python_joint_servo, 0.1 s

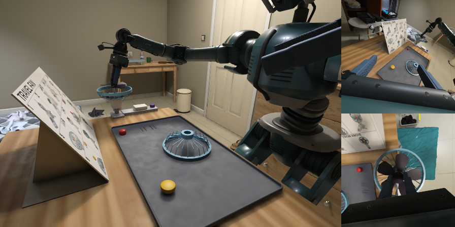R joints 77 59 -57 68 -103 91 -8, 571 -463 181, 28 7 -96, 23 -97 0, 28. L joints 32 54 19 117 -75 90 -9, 412 286 348, 51 -74 -44, -79 -60 9, 110. Torso joints 325. Base. Camera 632 473 362, -33 -87 -36, -94 35 2
right.servo_j([1.350, 1.022, -0.990, 1.189, -1.790, 1.591, -0.137])
right.gripper.move(0.028)
left.servo_j([0.552, 0.949, 0.330, 2.047, -1.314, 1.567, -0.160])
left.gripper.move(0.110)
torso.move(0.325)
base.move(0.000, 0.000, 0.000)

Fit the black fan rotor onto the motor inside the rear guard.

right.servo_j([1.336, 1.027, -0.991, 1.194, -1.789, 1.577, -0.137])
right.gripper.move(0.023)
